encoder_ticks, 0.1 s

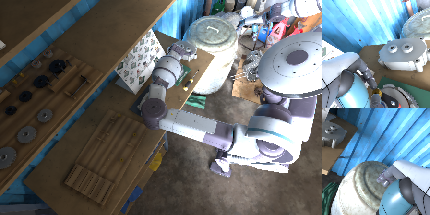R joints 62 140 -78 133 66 -11 48, 299 -654 151, 0 0 -100, 94 -35 0, 119, tips 21 -14 152, 30 130 154, 6 130 155. L joints 116 12 -99 95 63 -52 44, 693 -254 97, 1 1 -100, -65 76 0, 5, tips 25 -39 133, 27 -74 136, 9 -56 79. Torso joints 446. Base. Camera 324 556 1185, 23 -37 -90, -89 -44 -5
2758,3638,1157,3557,2803,1922,2589,119,21,-14,152,30,130,154,6,130,155,3368,2182,922,3129,2762,1452,2553,5,25,-39,133,27,-74,136,9,-56,79,446,0,0,2048

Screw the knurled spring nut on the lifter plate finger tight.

2762,3634,1154,3557,2795,1917,2593,119,21,-14,152,30,130,154,6,130,155,3357,2192,926,3085,2930,1534,2253,0,25,-48,129,29,-62,130,9,-56,79,449,0,0,2048
